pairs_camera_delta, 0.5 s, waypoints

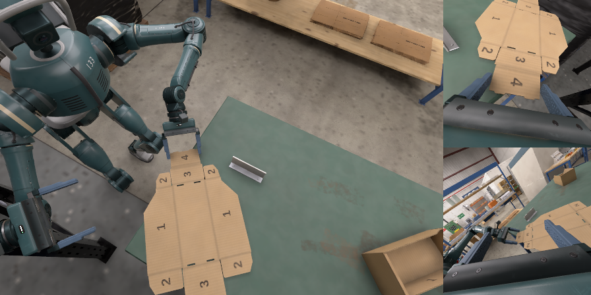R -328 138 539, 87 -34 35, 38 93 -5, 110. L -138 21 848, 13 97 22, -98 16 -13, 102. Base. Camera 795, 6 -44 -89

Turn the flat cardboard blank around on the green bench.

R: position x=+0 y=+0 z=+0 | L: position x=+57 y=-14 z=+10 rotation rx=-0.9 ry=+8.5 rz=+16.5 grip=-4
